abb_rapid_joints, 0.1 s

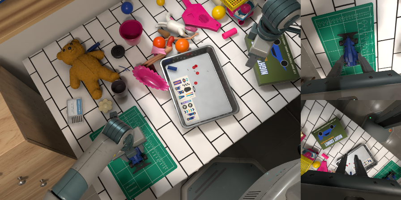R joints 101 61 -70 133 115 -107 57, 403 -299 250, 0 0 -100, -34 94 0, 27. L joints 94 41 -102 121 -87 83 66, 482 184 39, -11 2 -99, -21 -98 0, 56. Torso joints 563. Camera 277 180 1099, 28 -17 -94, -68 -73 -7
T_ROB_R: MoveAbsJ [101.4,61.3,-70.0,133.0,115.1,-107.3,56.7], vmax, fine, tool0;
T_ROB_R: g_MoveTo 27.3;
T_ROB_L: MoveAbsJ [93.7,41.3,-101.6,120.8,-86.8,83.2,66.2], vmax, fine, tool0;
T_ROB_L: g_MoveTo 55.5;
Set_torso [563.4];

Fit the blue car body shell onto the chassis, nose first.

T_ROB_L: MoveAbsJ [93.5,41.5,-101.8,121.8,-88.6,82.6,67.3], vmax, fine, tool0;
T_ROB_L: g_MoveTo 46.8;
